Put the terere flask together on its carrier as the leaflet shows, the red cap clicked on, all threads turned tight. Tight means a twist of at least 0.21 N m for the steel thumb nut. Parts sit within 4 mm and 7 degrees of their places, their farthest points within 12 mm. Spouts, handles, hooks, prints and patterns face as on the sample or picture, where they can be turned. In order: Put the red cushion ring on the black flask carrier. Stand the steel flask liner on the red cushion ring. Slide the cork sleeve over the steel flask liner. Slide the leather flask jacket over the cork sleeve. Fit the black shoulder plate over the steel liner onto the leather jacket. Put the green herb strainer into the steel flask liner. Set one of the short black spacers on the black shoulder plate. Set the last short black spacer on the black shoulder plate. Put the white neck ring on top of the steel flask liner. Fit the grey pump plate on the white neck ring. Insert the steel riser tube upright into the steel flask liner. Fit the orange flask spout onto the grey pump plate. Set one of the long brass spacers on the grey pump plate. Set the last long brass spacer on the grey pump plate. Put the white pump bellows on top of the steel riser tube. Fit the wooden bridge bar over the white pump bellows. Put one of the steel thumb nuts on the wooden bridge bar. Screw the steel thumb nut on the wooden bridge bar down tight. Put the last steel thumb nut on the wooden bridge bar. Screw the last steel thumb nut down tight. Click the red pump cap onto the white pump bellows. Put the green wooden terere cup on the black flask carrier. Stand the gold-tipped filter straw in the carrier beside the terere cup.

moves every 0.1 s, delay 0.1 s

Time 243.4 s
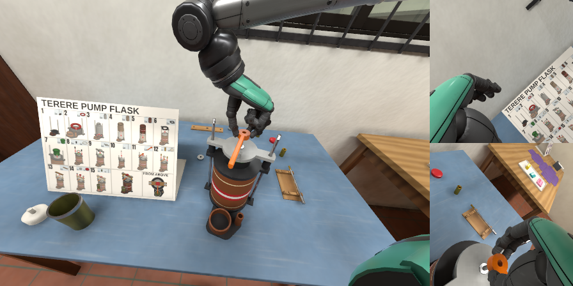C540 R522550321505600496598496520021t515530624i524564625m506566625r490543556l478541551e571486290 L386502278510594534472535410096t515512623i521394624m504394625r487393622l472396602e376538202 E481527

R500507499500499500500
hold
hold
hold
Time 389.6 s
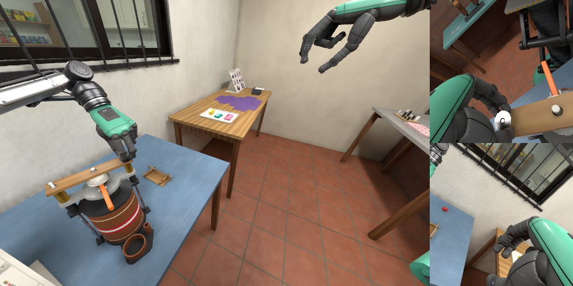C534 R559506347473594520424466556031t515524624i524569626m506569625r490540566l478539559e617534280 L436571332500600499413500549020t514471624i524437625m506435626r490457556l478458551e406530267 E481527

L500498499500488500500t500501500i500499500m500499500
L500498500500476500500t500501500i500498500m500499500
L500499500500465500500t500502500i500498500m500498500
L500499500500456500500t500507500i500492500m500494499r500502502l500501502e467497467
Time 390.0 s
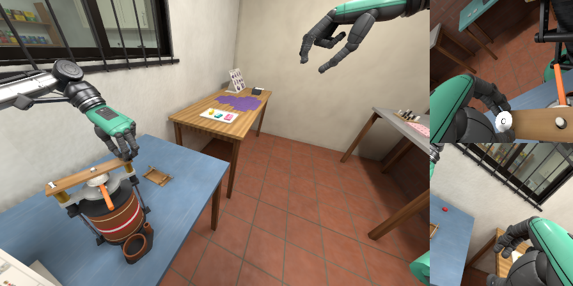C534 R559506347472594520424466556031t515524624i524569626m506569625r490540566l478539559e617534280 L436570333499600499403500525025t514474624i524435625m506432627r490457556l478458551e401531264 E481527

L500499501500452500500i499490500m500493499r500501504l500501503
L500499501500450500500i499493500m500496499r500503505l501502506
L500500501500449500500t501501500i500498500r500501506l500501504
L500500500501449500500i500501500r500500504l500500503e483485467
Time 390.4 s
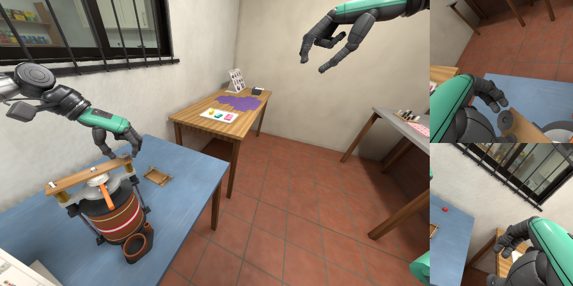C534 R559506347472594520424466556031t515524624i524569626m506569625r490540566l478539559e617534280 L436570333499600498410498457039t514480624i524425625m506426625r490460561l478460556e389529249 E481527

L500500500501449500500r500499503l500500502
L500499500501450500500r500500502
L500500500500451500500r500500502
L500500500500451500500l501500501e507478501
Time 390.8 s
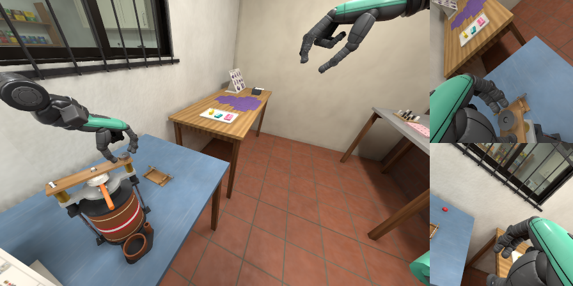C534 R559506347472594520424466556031t515524624i524569626m506569625r490540566l478539559e617534280 L435570333499600499462499408038t515480624i524427625m506426625r490459565l478460558e384522239 E481527

L499501501500450500500r500500501
L499500501500449500500l500501501
L499500500500450500500l500501501e522481524
L499500500500457501500
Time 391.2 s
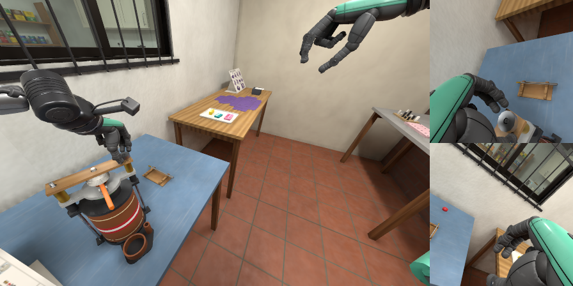C534 R559506347473594520424466556031t515524624i524569626m506569625r490540566l478539559e617534280 L435570333501600499532499405038t515480624i524427625m506426625r490459566l478461559e388514242 E481527

L499500500500467501500
L499500499499481501500
L499500499499492501500
hold
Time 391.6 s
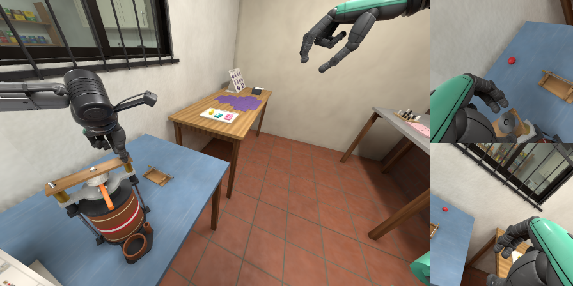C534 R559506347473594520424466556031t515524624i524569626m506569625r490540566l478539559e617534280 L435570333500600499566500425038t515480624i524427625m506426625r490460566l479461560e395510250 E481527

hold
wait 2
L501500500
L501501500
hold
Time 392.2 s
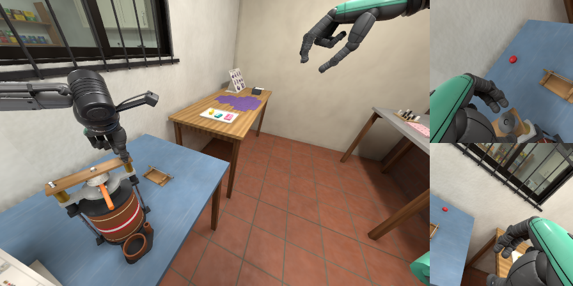C534 R559506347473594520424466556031t515524624i524569626m506569625r490540566l478539559e617534280 L435570333499600499567500425038t515480624i524427625m506426625r490460566l479461560e396510250 E481527

hold
hold
L502499500
L504499501500500499500
hold
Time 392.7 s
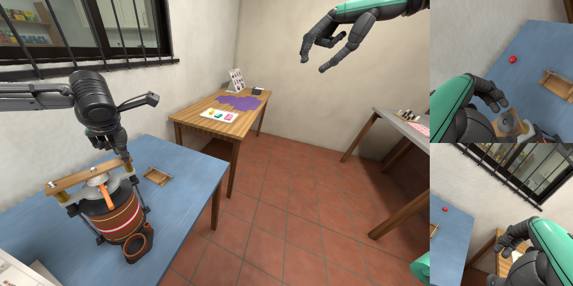C534 R559506347473594520424466556031t515524624i524569626m506569625r490540566l478539559e617534280 L436570333499600499567500425038t515480624i524427625m506426625r490460566l479461560e396510251 E481527

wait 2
Lt500497500i500502500m500503500
Lt500495500i500505500m500505500
hold
Lt500496500i500505500m500505500
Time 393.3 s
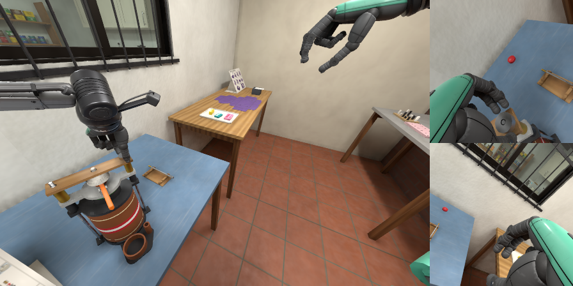C534 R559506347473594520424466556031t515524624i524569626m506569625r490540566l478539559e617534280 L436570333500600499567499425033t515477624i524429625m506429625r490460566l479461560e396510251 E481527

Lt500501500i500505500m500505500
Li500505500m500505500
Li500505500m500505500
Li500505500m501500500
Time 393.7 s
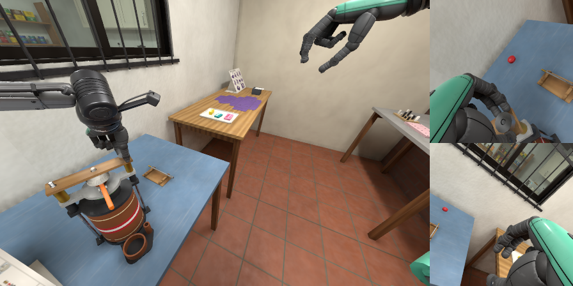C534 R559506347473594520424466556031t515524624i524569626m506569625r490540566l478539559e617534280 L436570333500600499567499425027t515477624i524435625m506435625r490460566l479461560e396510251 E481527

Li500503500
L501500499t501487497i499505498m500506497r500500499l500500499
Lt502478494i498509496m499511496r500500497l501500497
Lt501481495
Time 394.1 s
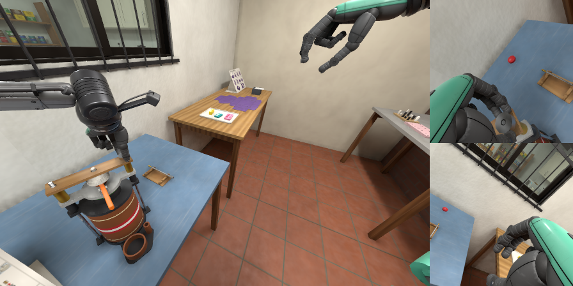C534 R559506347473594520424466556031t515524624i524569626m506569625r490540566l478539559e617534280 L436570333500600499567499426023t515475624i524438625m506436625r490460565l478461559e396510251 E481527

Lt502479494i498511496m499511496r500500497l501499497
Lt502475492i498513496m500512495r500500497l501499497
Lr500500497
Lr500500497l500500498
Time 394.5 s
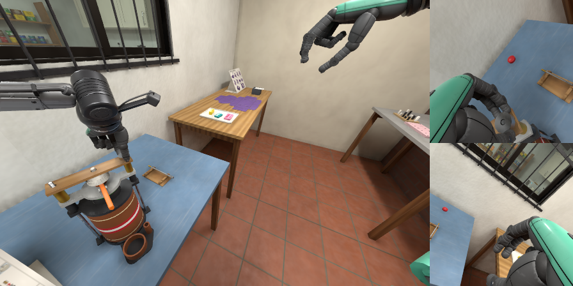C534 R559506347473594520424466556031t515524624i524569626m506569625r490540566l478539559e617534280 L436570333500600499567499425021t515474624i524438625m506437625r490460561l479460555e396510251 E481527

Lr500500497l500500498
L500499500500502500500
L500499500500509500500i498513495m499513494r500499498l500499498
L500499500500518500500t502474491e490503489
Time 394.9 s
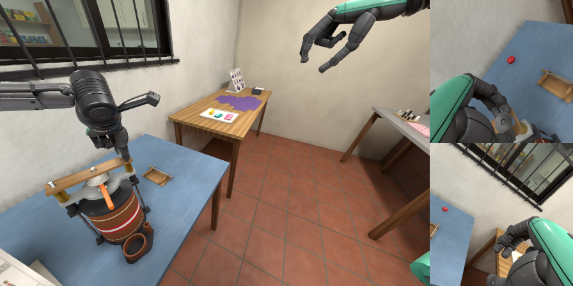C534 R559506347473594520424466556031t515524624i524569626m506569625r490540566l478539559e617534280 L436570333500600499565499424021t515474624i524438625m506437625r490460558l479460553e396510251 E481527

L501499500500522500500
L501499500500521500500t501471489i498515494m500513494r499499499l500499499
L501499501501514500500t500468488i497516494m500515494
L501499501t499466486i497517493m500516493r500499499
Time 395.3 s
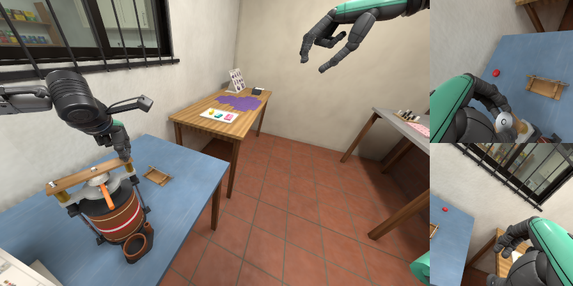C534 R559506347473594520424466556031t515524624i524569626m506569625r490540566l478539559e617534280 L436570334499600499541499409020t519473624i525439625m505438624r490458557l478459551e392512247 E481527

Lr500499499
hold
L501499501500501500500t498466486
L501499501500505500500
L501499501500510500500
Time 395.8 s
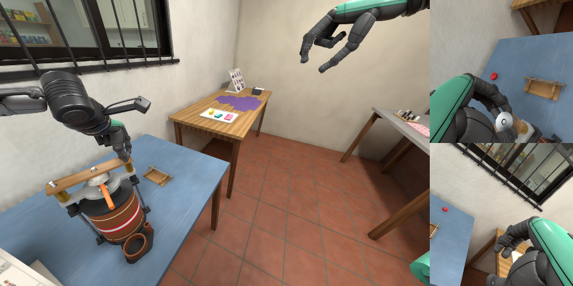C534 R559506347473594520424466556031t515524624i524569626m506569625r490540566l478539559e617534280 L436570334499600499538500408019t519473624i525439625m505438625r490458556l478458551e391513245 E481527

L501499501500513500500e495502493
L501499501500513499500t497466486r500499500
L501499501500509500500
hold
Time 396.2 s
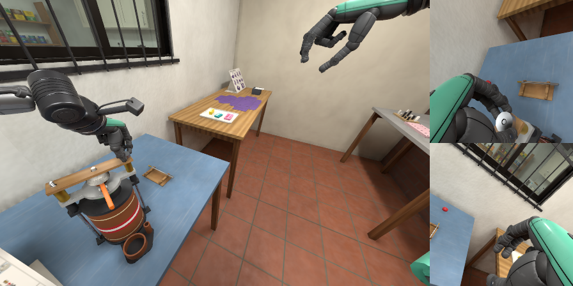C534 R559506347473594520424466556031t515524624i524569626m506569625r490540566l478539559e617534280 L436570333499600499523499403019t519473624i525440624m505438625r490457556l478458551e389514243 E481527

hold
L501499501500509499500t496466485i496515494
L501499501500518499500
L501499501500523500500
